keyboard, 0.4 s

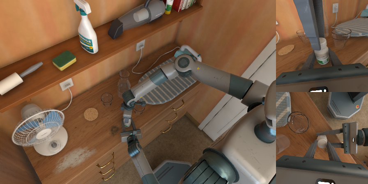R 27 1183 568, -1 100 0, -11 0 -99, 42. L 26 1245 580, -20 37 91, 98 0 22, 51. Camera 2121, 7 83 55, 100 -8 0

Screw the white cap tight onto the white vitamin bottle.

R> d1 k1 e42 x10 L> x10
